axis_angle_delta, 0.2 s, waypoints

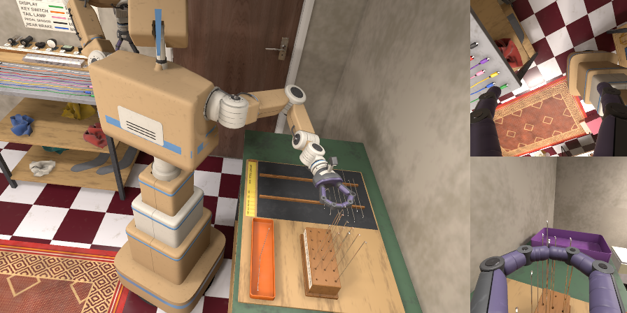R -98 -718 310, -76 -65 0, -65 76 0, 0, tips 0 -6 129, 0 6 130. L 348 468 244, 0 0 -100, -1 -100 0, 126, tips 0 75 146, 0 -74 147. Base. Camera -798 -649 1030, 68 28 -68, 46 -88 9

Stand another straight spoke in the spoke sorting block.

right position: 0.0 0.0 -1.6; rotation: 0.84 -0.53 -0.15 0.4; gripper: 0.0; thumb: 0.0 0.3 -0.2; index: 0.0 -0.5 -0.3
left position: 0.0 0.0 0.0; rotation: 0.04 -1.00 0.03 0.1
base: 0.0 0.0 0.0
